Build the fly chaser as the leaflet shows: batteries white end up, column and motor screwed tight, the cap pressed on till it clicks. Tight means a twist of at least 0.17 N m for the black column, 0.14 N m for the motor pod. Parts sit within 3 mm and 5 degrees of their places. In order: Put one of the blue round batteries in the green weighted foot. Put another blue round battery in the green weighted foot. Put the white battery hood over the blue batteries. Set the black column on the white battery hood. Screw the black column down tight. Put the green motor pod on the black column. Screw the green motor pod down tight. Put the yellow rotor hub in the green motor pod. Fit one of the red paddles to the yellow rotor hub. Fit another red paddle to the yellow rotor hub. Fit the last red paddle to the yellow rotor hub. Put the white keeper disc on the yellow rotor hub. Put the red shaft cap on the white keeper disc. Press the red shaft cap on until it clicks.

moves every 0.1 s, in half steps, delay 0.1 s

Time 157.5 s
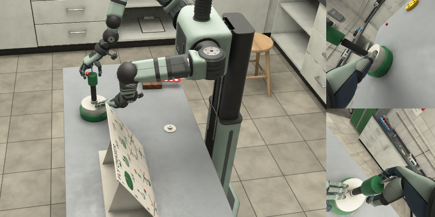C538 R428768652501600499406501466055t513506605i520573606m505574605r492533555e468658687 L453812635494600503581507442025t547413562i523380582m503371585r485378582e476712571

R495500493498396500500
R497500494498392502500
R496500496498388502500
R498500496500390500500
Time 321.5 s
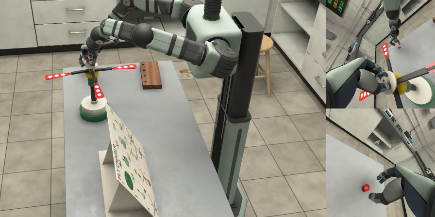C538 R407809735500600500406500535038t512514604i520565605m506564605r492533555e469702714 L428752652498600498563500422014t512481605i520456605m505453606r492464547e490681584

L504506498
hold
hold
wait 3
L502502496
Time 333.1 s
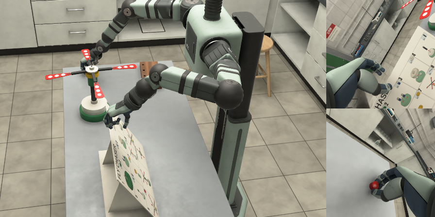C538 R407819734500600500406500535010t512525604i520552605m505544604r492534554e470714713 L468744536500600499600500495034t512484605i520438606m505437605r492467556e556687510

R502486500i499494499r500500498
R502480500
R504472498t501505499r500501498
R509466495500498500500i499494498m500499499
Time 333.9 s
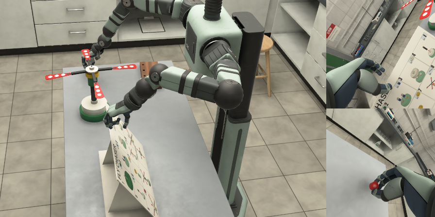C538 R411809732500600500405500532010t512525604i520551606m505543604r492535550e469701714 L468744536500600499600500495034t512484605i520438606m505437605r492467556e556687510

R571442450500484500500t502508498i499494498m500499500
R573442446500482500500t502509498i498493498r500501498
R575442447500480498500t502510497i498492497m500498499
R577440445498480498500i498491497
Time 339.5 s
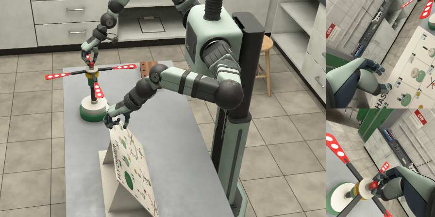C538 R427751653500600497409499459009t512525605i521551606m505543604r492535549e489648682 L468744535500600500600500495034t512484605i520438606m505437605r492467556e556687510

hold
hold
hold
Rt503507498m500499500
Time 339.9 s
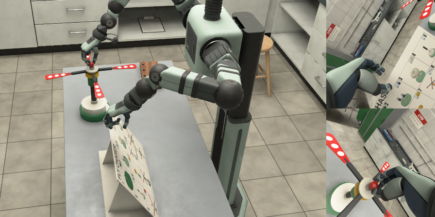C538 R427752653500600497409499459009t512525605i521551606m505543604r492535549e488648681 L468744535500600500600500495034t512484605i520438606m505437605r492467556e556687510

R502500504t503510497i498491497m500498499
R502502504t503511497r500501499
R502506502r500501498
R502506502i498490497m500499500
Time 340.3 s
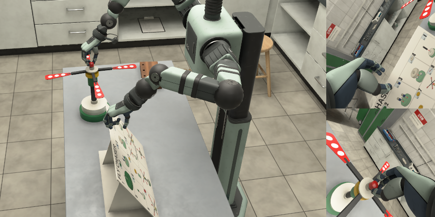C538 R427752653500600497409499459008t513526604i521551606m505541603r492535549e488648682 L468744535500600500600500495034t512484605i520438606m505437605r492467556e556687510

R502506502m500499500
R504508502t503511497
R504510502t503512496i497489496m500498499
R504512502t503515496i497488496m500498499
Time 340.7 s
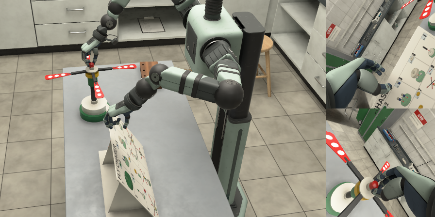C538 R427753653500600497409498459007t512526604i521551606m505540603r492536547e488649681 L468743535499600500600500495034t512484605i520438606m505437605r492467556e556687510

R502512502t504516495i497487495m500497499
Rt505518494i498486494m500497498
Rt505518494i497485494m500497498
Rt506517493i497485494m500497498
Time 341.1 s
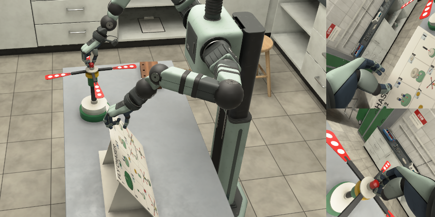C538 R426754653500600497409498459001t511530603i520549605m505538602r492536547e487650681 L468744536500600500600500495034t512484605i520438606m505437605r492467556e555687510

Rt506517493m499496498
R508502499t504518492i499489496m499495498
hold
hold
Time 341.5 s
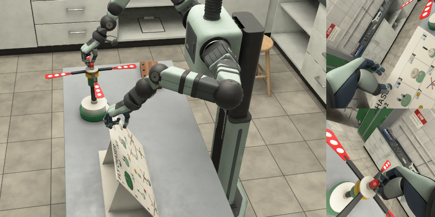C538 R426754653500600497409498459000t511533603i519547605m504538602r492536547e487650681 L468744536500600499600500495034t512484605i520438606m505437605r492467556e556687510

Rm500495497
R508498499
R508496499
R506494499
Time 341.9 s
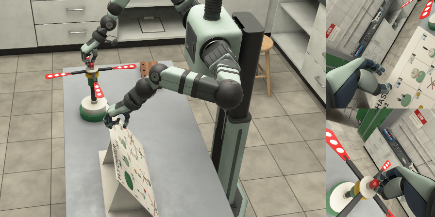C538 R426754653500600497409498459000t512534602i520548605m504538602r492536547e487649681 L468744536500600500600500495034t512484605i520438606m505437605r492467556e556687510

R506494497
R506494497
hold
R506496499
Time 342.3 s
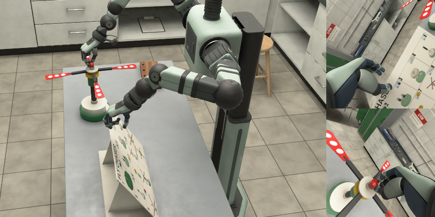C538 R426753653500600497409499459000t512534602i520548605m504538602r492536547e487649681 L468744536500600500600500495034t512484605i520438606m505437605r492467556e556687510

hold
hold
hold
Rt502512495
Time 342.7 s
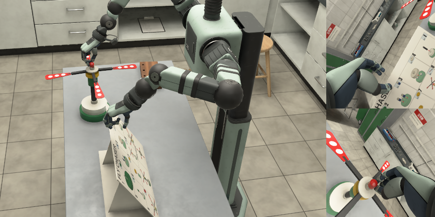C538 R426753653500600497409499459000t513538601i519545604m504538602r492536547e488649681 L468744536500600500600500495034t512484605i520438606m505437605r492467556e556687510

Rt501507497
Ri498492497m500497499
R506500503t501507497i498491497
R504500504m500497499
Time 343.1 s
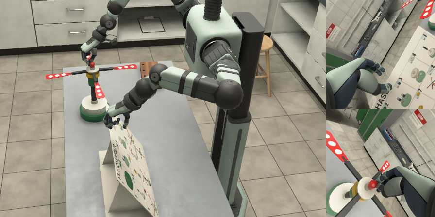C538 R426753653500600497409499459000t514543600i519544604m504535601r492536547e488649681 L468744536500600500600500495034t512484605i520438606m505437605r492467556e556687510

R501500508t501508496i499490496
R501498510t501509496m500496499
R499494510
R499486508i498490496m500497499
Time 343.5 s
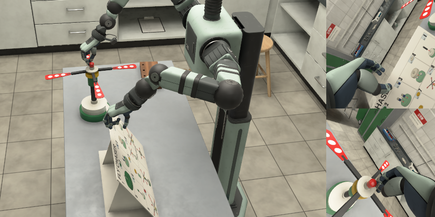C538 R425753654500600497409499459000t515542600i519543605m504534601r492536547e487649683 L468744536500600500600500495034t512484605i520438606m505437605r492467556e556687510

R499476506t501510495m500499498
R500468504m500497498
R500470504m500499499
R502482504
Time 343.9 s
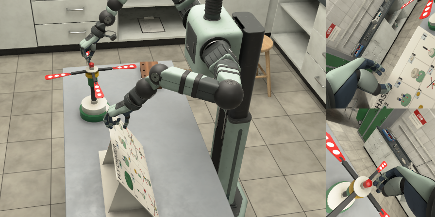C538 R425749655500600497409499459000t513544600i521542605m504533600r492536547e490647684 L468744535500600500600500495034t512484605i520438606m505437605r492467556e556687510

hold
R502500502t501501500i497495498m500503502r499501498
R502500502t500493503i498499500m501506504
R502496502t499491502i499500500m501507504r499500500
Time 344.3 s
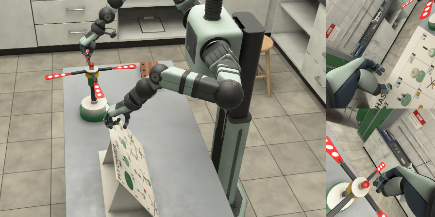C538 R425746655500600497409499459000t513544600i521542605m504533600r492536547e491646684 L468744535500600500600500495034t512484605i520438606m505437605r492467556e556687510

R504494500t499492502i500499500m500507504r500499502
R506490497502500500500r501499503
R509484493r501499503
R509480489502500500500
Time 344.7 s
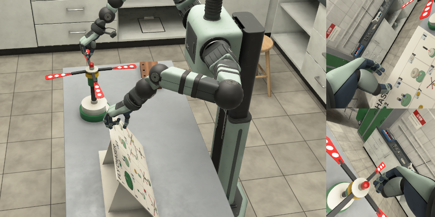C538 R425746655500600497409499459000t514540601i521545606m504534601r491536548e492645683 L468744536500600500600500495034t512484605i520438606m505437605r492467556e556687510

R509480489502500500500r500499502
R507484491502500500500i500498500
R507488495502500500500
R504494498t498494501
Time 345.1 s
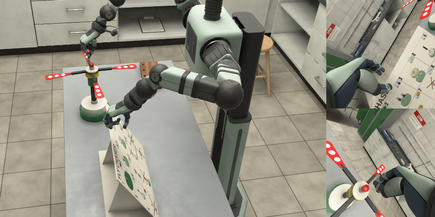C538 R427742652500600499409500459000t514540601i521544606m504534601r492535550e495643681 L468744535500600500600500495034t512484605i520438606m505437605r492467556e556687510

hold
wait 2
Rt498497501i500501500m500504503
R502498502t501498501i501503501m500505503
Rt519506498i505526502m500521508r500498507
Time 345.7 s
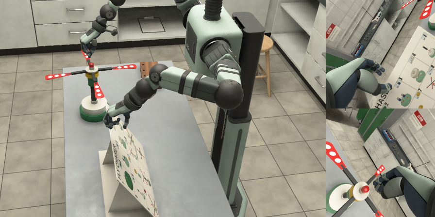C538 R427741652500600500409500459000t514538600i521543606m504535602r492535550e495642680 L468744536500600500600500495034t512484605i520438606m505437605r492467556e555687510

Rt534517488i505551495m501551508r499503530
Rt536531476i503567478m500572494r496537549
Rt520539467i500553476m499569481r494582530
Rt504534469i498532478r494585502
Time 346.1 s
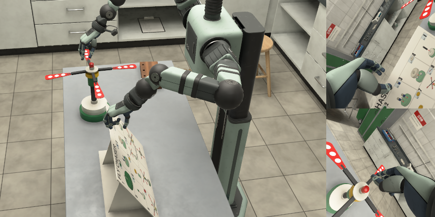C538 R427741652500600500409500459020t545552592i527588604m505581611r491536580e495642680 L468744535500600500600500495034t512484605i520438606m505437605r492467556e556687510

Rt496521481i496509492r498549488
Rt497508492i496500500
Rt498496504i492479516m500481510r500493505
Rt494482511i491451523m500438510r502460513
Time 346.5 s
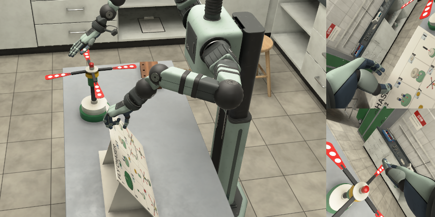C538 R427741652500600500409500459023t550585563i523617586m503624591r486615588e495642680 L468744535500600500600500495034t512484605i520438606m505437605r492467556e556687510

Rt484470511i493432517m501417481r504427494
Rt473462502m502436462r506429464
Rt477469495i500470498m502471464r505458456
Rt484479494m501494484
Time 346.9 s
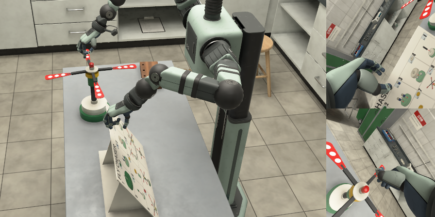C538 R427741652500600500409500459000t535559574i514553608m504543582r489545587e495642680 L468744535500600500600500495034t512484605i520438606m505437605r492467556e556687510

Rt493491497i500496499m500498494
Rm500499495r500500497
R502502502t499499499i500498499
R502508502t499499499m500500498
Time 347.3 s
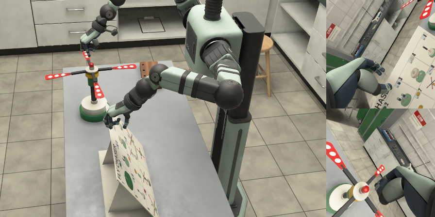C538 R427741652500600500409500459000t520538569i514542605m505537564r491534557e495642680 L468744535500600500600500495034t512484605i520438606m505437605r492467556e556687510

R502518504t498499498
R504526504i500499500
R504526502i500498500
R502520502
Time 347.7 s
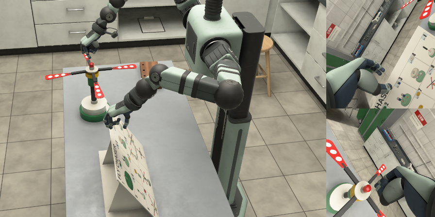C538 R427744652500600500409500459000t518537568i514541605m505536562r492534556e493644680 L468744535500600500600500495034t512484605i520438606m505437605r492467556e556687510

R502516502i500500501
R502510502
R502510502
R502510502
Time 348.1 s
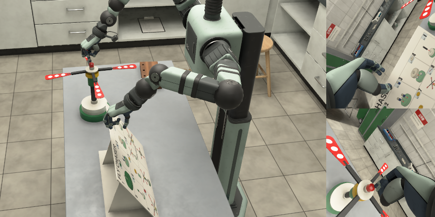C538 R427748652500600500409500459000t518537567i515540604m505536562r492534556e491646680 L468744535500600500600500495034t512484605i520438606m505437605r492467556e556687510

R502510504
R504510504
R504512504
R504514504
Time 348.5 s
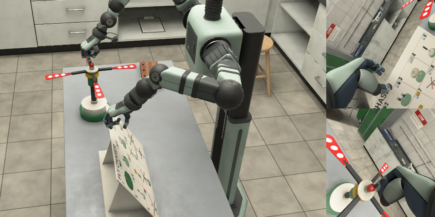C538 R427749652499600499409499459000t518537567i515539604m505536562r492534556e490647679 L468743535499600500600501495034t512484605i520438606m505437605r492467556e556687510

Ri499502501
hold
hold
Ri499503501
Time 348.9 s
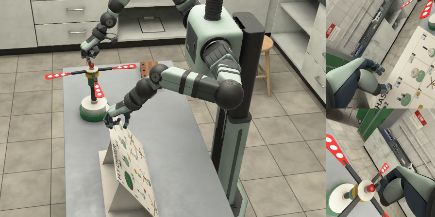C538 R426750652499600499409499459000t518537567i515539604m505536562r492534556e490647679 L468744535499600500600501495034t512484605i520438606m505437605r492467556e555687510

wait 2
R506508505i499504501
R506502505
R506490503i499504501
R506478503i499505501
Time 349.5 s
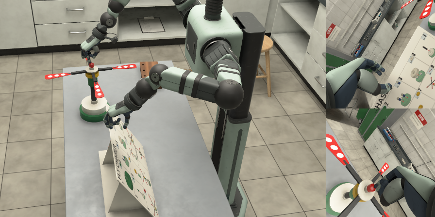C538 R427750652500600499409499459000t518537567i515539604m505536562r492534556e490647679 L468744535500600500600500495034t512484605i520438606m505437605r492467556e555687510

R504470500i499504501
R504472500i500502501
R504480500i500501500
R502488502i500499500
